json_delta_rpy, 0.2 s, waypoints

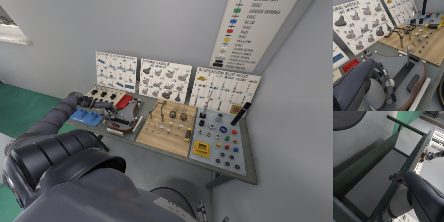R 229 -163 702, 95 -2 -30, -5 97 -22, 96, tips 15 -12 123, 21 106 124, 4 106 125, -13 107 122, -28 104 102. L 323 590 860, -10 -39 -92, -97 26 0, 9, tips 18 -30 107, 19 -62 109, 6 -45 62, -10 -43 56, -22 -42 51. Head 32 49. Camera 117 42 1447, 56 35 -75, 52 -85 0

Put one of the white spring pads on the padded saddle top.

{"right": {"position": {"x": 0.0, "y": -0.5, "z": -0.2}, "thumb": {"thumb_x": -0.1, "thumb_y": 0.1, "thumb_z": 0.0}, "ring": {"ring_x": 0.0, "ring_y": -0.1, "ring_z": 0.0}}, "left": {"position": {"x": -0.9, "y": -0.4, "z": -16.0}, "rotation": {"roll": 0.3, "pitch": -0.1, "yaw": 0.1}, "grip": 0.00, "thumb": {"thumb_x": 0.7, "thumb_y": -10.8, "thumb_z": -5.9}, "index": {"index_x": 1.4, "index_y": 11.9, "index_z": -6.3}, "middle": {"middle_x": 0.0, "middle_y": 0.4, "middle_z": 0.2}, "ring": {"ring_x": -0.4, "ring_y": 0.5, "ring_z": -0.2}, "little": {"little_x": 0.7, "little_y": 0.8, "little_z": 0.7}}}
